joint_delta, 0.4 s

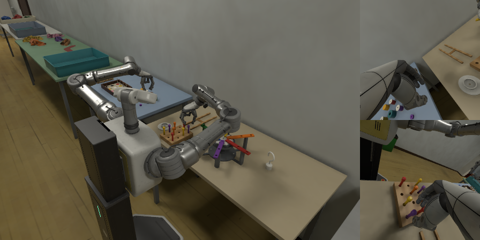R joints 97 22 -71 81 129 -73 -60, 538 156 113, 0 0 -100, -71 71 0, 34, tips 14 26 134, 25 76 136, 7 76 136, -11 43 71. L joints 101 121 -84 125 98 -64 25, 472 522 248, 0 0 -100, -100 4 0, 28, tips 15 -28 134, 26 -73 136, 7 -73 135, -11 -43 71. Torso joints 563. Base. Camera -362 -841 952, 54 66 -52, 77 -64 -1

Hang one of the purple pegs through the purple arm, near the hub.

R495499498503495504500492t501505500i501494500m500494500r500500500 L500500500499500500500501t500500500i500500500m500501500r500500500 B500500500
